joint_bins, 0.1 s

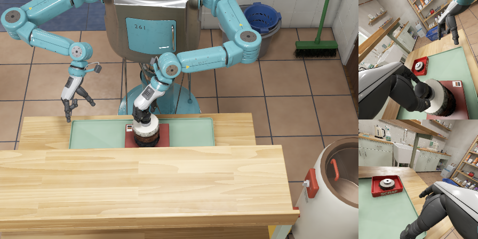R joints 85 59 -86 132 -145 87 -53, 504 -229 139, 29 31 -91, 72 -69 0, 66, tips 15 -8 124, 15 101 125, 6 43 74. L joints 103 28 -89 99 74 -60 33, 538 19 194, 0 1 -100, -72 69 0, 31, tips 15 -15 124, 15 -79 126, 6 -43 74. Torso joints 264. Base. Camera 1506 192 1572, -57 -3 -82, -7 100 1

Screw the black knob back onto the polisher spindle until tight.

128 128 128 128 128 128 128 175 128 128 128 128 128 128 128 128 128 130 119 126 130 114 105 174 84 128 128 128 128 128 128 128 128 128 128 128 128 128
